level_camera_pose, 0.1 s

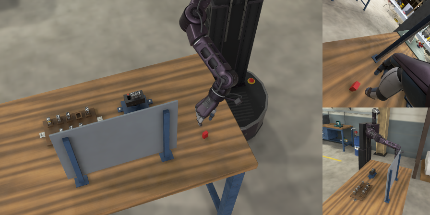R 153 1354 888, 0 100 1, -81 1 -59, 21, tips 13 16 104, 12 62 105, 5 37 63, -8 33 55, -18 32 50. Base. Camera 1461, -1 82 58, 100 1 0
R538838472500600501419501441021t500500500i500500500m500500500r500500500l500500500 B500500500

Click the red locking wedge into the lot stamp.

R539843471500600500418501442021i500501500
